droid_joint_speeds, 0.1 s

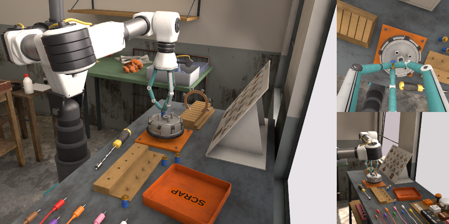R joints 103 27 -84 121 101 -95 -166, 471 6 114, 0 0 -100, -16 -99 0, 6, tips 0 -9 198, 8 5 198, -9 4 199. Torso joints 291. Base. Camera 848 -803 482, -37 84 -40, 91 42 4

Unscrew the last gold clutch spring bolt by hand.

[0.09, 0.00, -0.06, 0.00, 0.05, 0.07, 2.17, 0.94, 0.000, -0.040, 0.012, 0.061, 0.031, 0.021, -0.059, 0.032, 0.021, 0.000, 0.000, 0.000, 0.00]
